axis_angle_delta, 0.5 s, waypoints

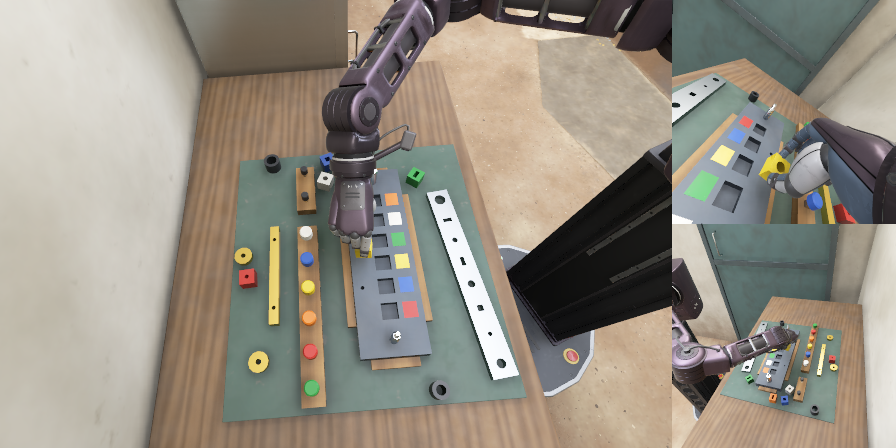R 508 -182 90, -4 15 -99, 50 86 11, 11, tips 13 24 105, 13 57 105, 5 38 53, -8 36 47, -18 35 43. Base. Camera 630 17 599, -16 -43 -89, -91 41 -3

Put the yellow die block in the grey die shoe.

position: -2.8 2.4 -2.5; rotation: 0.17 0.11 0.98 10.0; gripper: 0.0; thumb: 0.1 1.2 -0.3; index: 0.1 -1.1 -0.3; middle: 0.0 0.0 0.0; ring: 0.0 -0.1 0.1; little: 0.0 0.0 0.0
base: 0.0 0.0 0.0
